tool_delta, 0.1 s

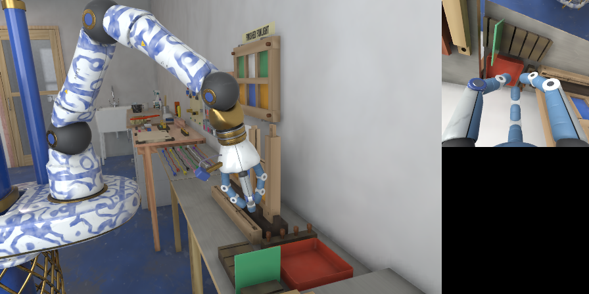R 52 269 621, 21 97 12, -9 -11 99, 19, tips 0 -17 146, 15 9 147, -15 9 146. Base. Camera 1263, -1 22 97, 100 4 0

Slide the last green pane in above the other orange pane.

R512461534502500484500t500500500i500500499m500500500 B500500500
